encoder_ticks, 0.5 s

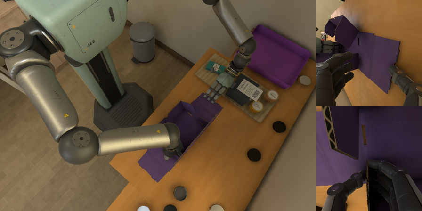R joints 88 18 -116 80 -58 -6 66, 600 -102 21, 17 1 -99, 4 100 2, 0, tips 0 -11 144, 23 5 143, 0 5 146, -23 4 145. L joints 68 49 -91 64 -55 45 17, 569 245 53, -3 -78 -62, 2 62 -78, 70, tips 0 48 144, 23 -40 147, 0 -40 147, -23 -39 147. Torso joints 783. Base. Camera 618 -241 957, -24 28 -93, 76 66 0
3051,2255,725,2961,1385,1985,2794,0,0,-11,144,23,5,143,0,5,146,-23,4,145,2820,2605,1018,2773,1421,2556,2238,70,0,48,144,23,-40,147,0,-40,147,-23,-39,147,783,0,0,2048

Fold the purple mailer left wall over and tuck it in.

3036,2252,714,2951,1403,1972,2784,0,0,7,136,23,-2,143,0,-4,142,-23,0,143,2824,2608,1028,2788,1415,2555,2248,57,0,39,146,23,-40,147,0,-40,147,-23,-40,147,782,0,0,2048
